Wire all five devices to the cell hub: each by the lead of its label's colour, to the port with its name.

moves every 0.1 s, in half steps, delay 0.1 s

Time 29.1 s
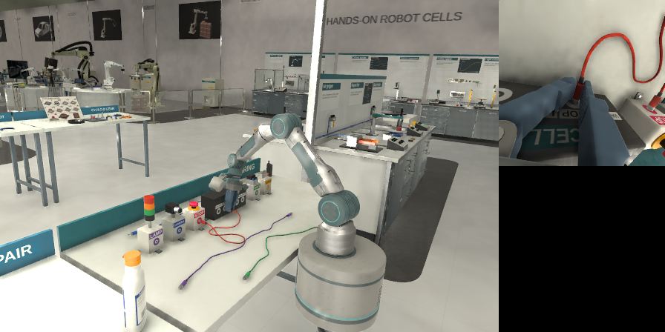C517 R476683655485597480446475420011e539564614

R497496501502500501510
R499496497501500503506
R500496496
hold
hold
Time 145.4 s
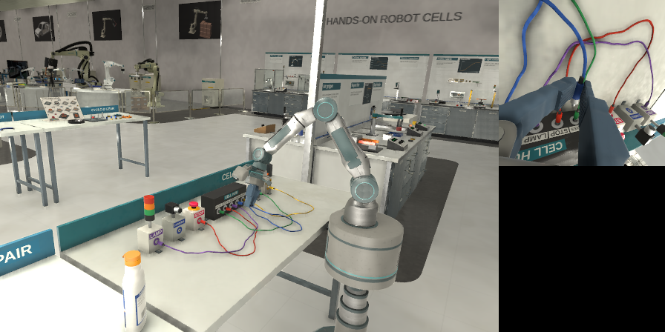C517 R496669632474591466447458427011e583549639

R417504416
R416508418497498505500
R415508420
R417510421
R417512421498500503500
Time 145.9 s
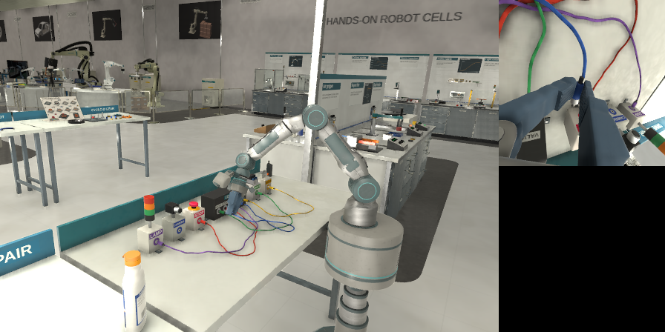C517 R473671608473590465449456426011e569559630

R416516422
R416520422495498504500
R418526423
R417530428
R422528435498500503500
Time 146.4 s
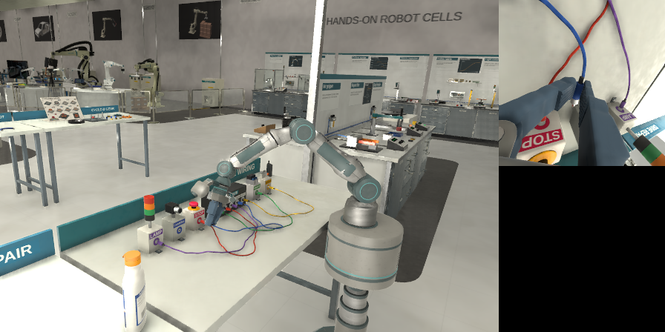C517 R454677590473589463450454427011e554577621

R428526448
R440522476
R453516498498500503500
R473506507
R492500505
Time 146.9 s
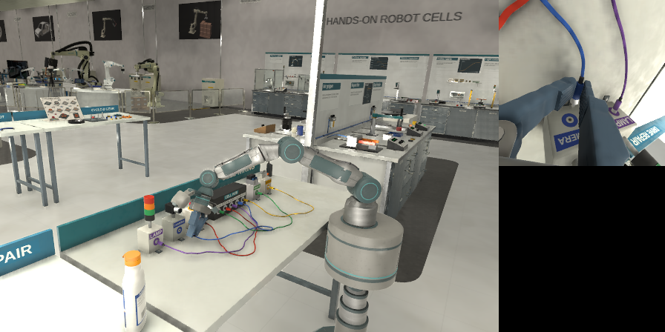C517 R438683581472588462451452427011e545593618

hold
hold
hold
hold
hold
R492494509
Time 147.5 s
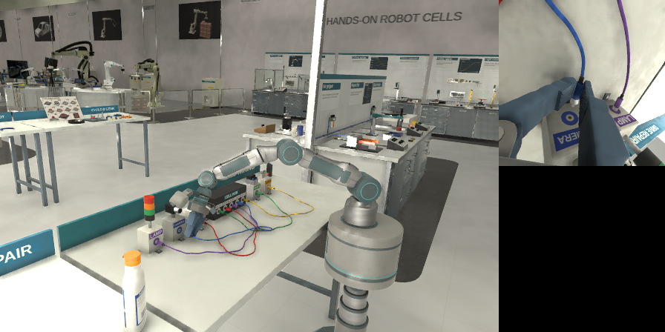C517 R438683581472588462451452427011e545593618

R482494515
R478494517499498502500
R482496515
R488496512
R492496509
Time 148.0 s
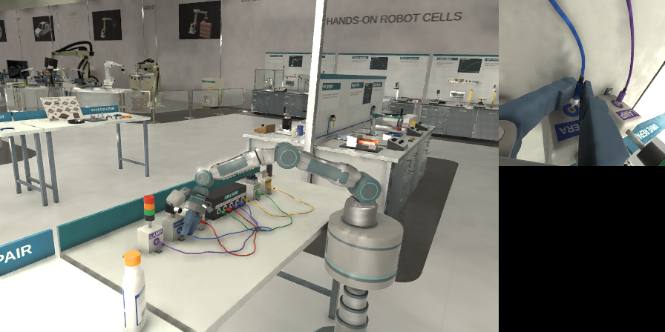C517 R433683584472588461452452427011e542599620

R493496508
R493496508
R491496511
R490498513
R488498516502502501500
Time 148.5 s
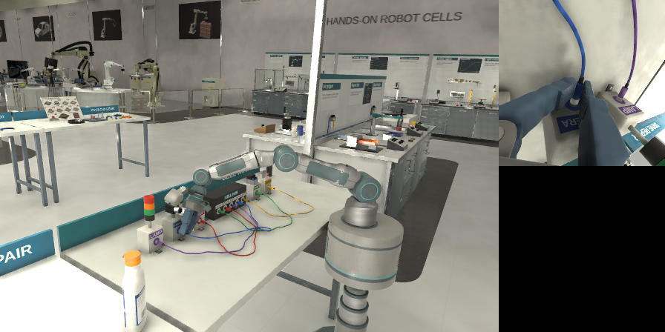C517 R431683586472588461452452427011e541603620

R490498517
R490498517
hold
R491498515501502505500
hold
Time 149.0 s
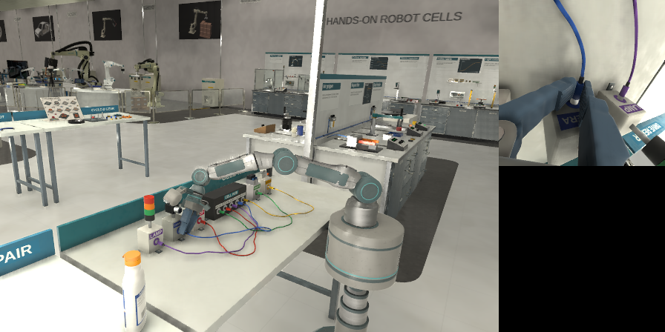C517 R430683586473588461451452427011e540605621

hold
R489498519
hold
R486498520
hold
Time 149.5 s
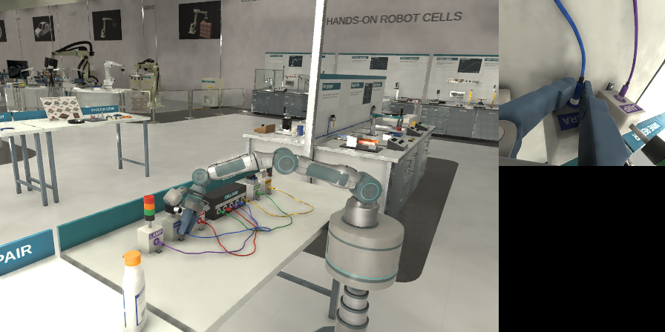C517 R430683586472588461452452427011e540605621

hold
R494498510
R501496503502502504510
R502496501502502504506
R501496503
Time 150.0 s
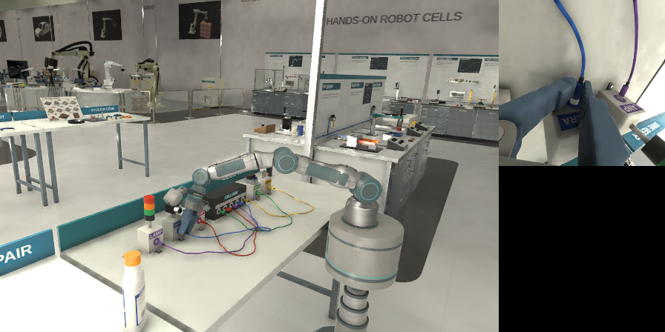C517 R430683586472588461451452427011e541603620

hold
hold
hold
hold
hold
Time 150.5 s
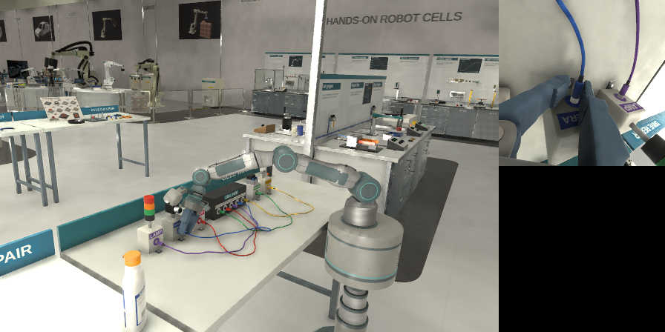C517 R430683586470588462452452427020e541602620

hold
hold
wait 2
R505496499
hold
R505496499
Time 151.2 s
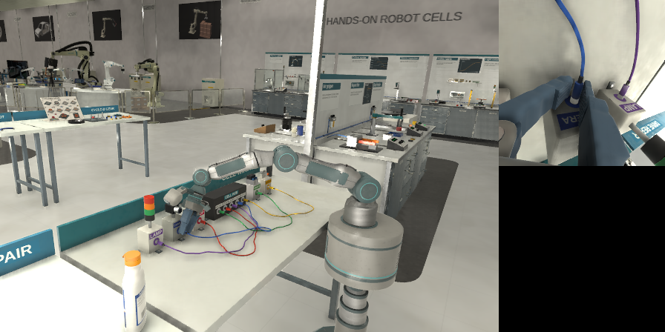C517 R430683586470588462452452427018e541601620

hold
hold
R513478505
R524460510
R539438497500500500500
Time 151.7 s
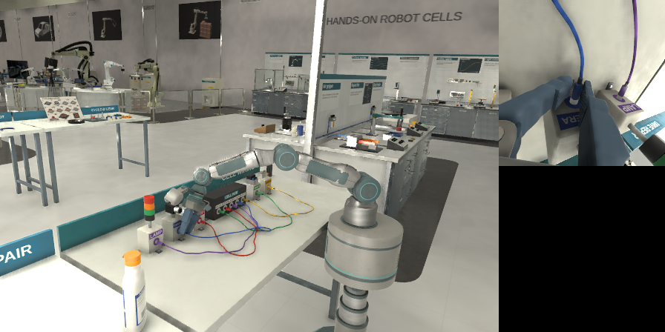C517 R432679586470588462452452427018e543596620

R551432477499498497532
R562428458
R571430454
R577432453498498499500
R577436453
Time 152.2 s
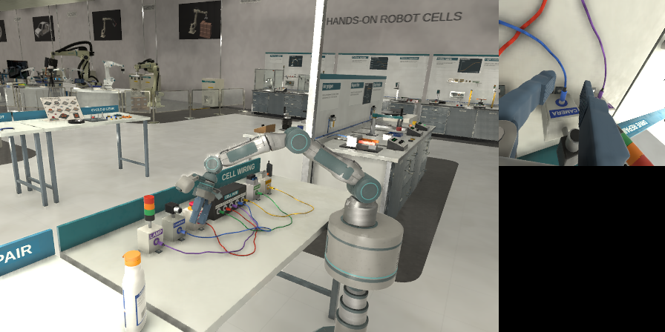C517 R450661576471587461452452427050e556575617

R569444457499498497500
R559452463
R546462474499500497500
R535472481
R519482491
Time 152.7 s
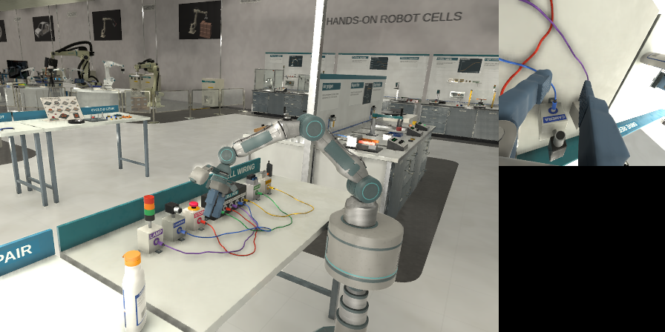C517 R461652568472588461452452427050e567563614

R509492496
hold
hold
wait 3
R501496503
hold
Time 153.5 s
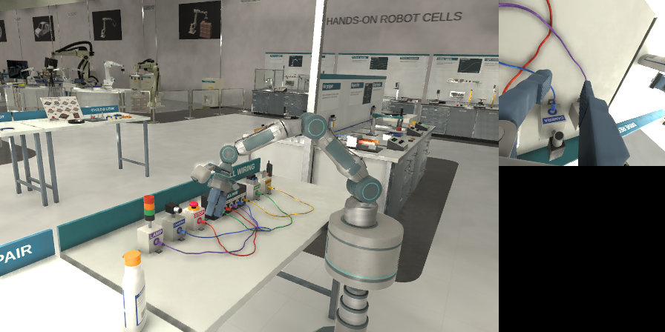C517 R461651568473588461452452427050e567563613

hold
hold
hold
hold
hold
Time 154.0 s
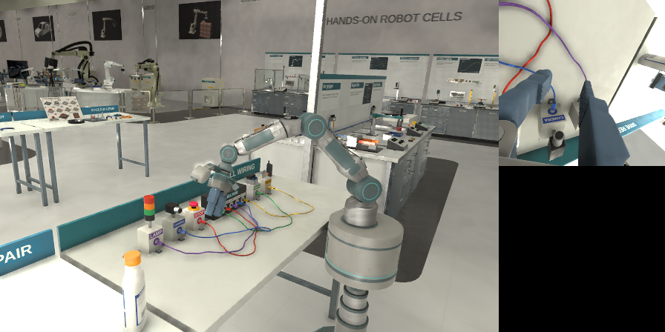C517 R461651568473588461451452427050e567563614

hold
hold
hold
hold
hold
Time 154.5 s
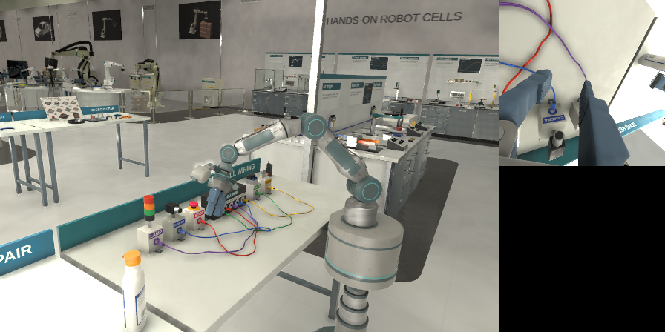C517 R461651568473588461451452427050e567563614

done
